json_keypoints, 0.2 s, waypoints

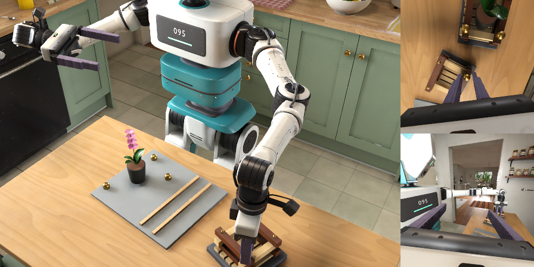R 412 -54 382, -37 93 -7, 93 35 -13, 128. L 560 534 95, 0 0 -100, 93 36 0, 31. Base. Camera 1130 837 952, -62 -48 -61, -61 80 -1
{"right": {"points": [456.0, -165.3, 390.9, 343.6, -80.2, 392.3, 480.6, -27.7, 372.6]}, "left": {"points": [559.6, 534.2, 215.1, 583.3, 543.2, 95.1, 535.8, 524.8, 95.1]}, "base": [0.0, 0.0, 0.000]}

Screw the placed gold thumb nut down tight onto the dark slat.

{"right": {"points": [455.7, -165.1, 390.9, 343.3, -80.0, 392.4, 480.2, -27.5, 372.6]}, "left": {"points": [559.2, 534.4, 215.0, 575.2, 554.1, 95.0, 543.4, 514.3, 95.1]}}
